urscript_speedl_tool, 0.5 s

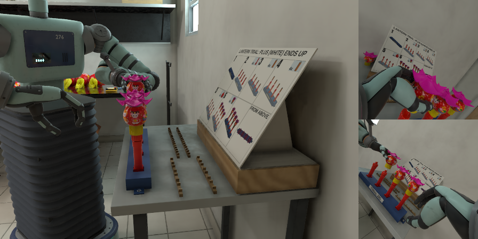R -227 150 483, 26 89 37, 86 -39 34, 30, tips 13 18 105, 18 60 105, 4 61 105. L -134 119 770, 17 25 -95, -98 0 -18, 51, tips 13 -8 105, 18 -70 106, 3 -71 106. Base. Camera 1107, 0 28 96, 100 0 0

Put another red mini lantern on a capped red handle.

speedl(in_tool([0.000, 0.000, 0.000, 0.00, 0.00, 0.00]), a=5) # right
rq_move(159) # right
set_thumb([0.000, 0.000, 0.000]) # right
set_index([0.000, 0.000, 0.000]) # right
set_middle([0.000, 0.000, 0.000]) # right
speedl(in_tool([-0.025, -0.002, 0.010, 0.03, -0.05, 0.01]), a=5) # left
rq_move(141) # left
set_thumb([0.000, 0.000, 0.000]) # left
set_index([0.000, 0.000, 0.000]) # left
set_middle([0.000, 0.000, 0.000]) # left
set_base([0.000, 0.000, 0.000])
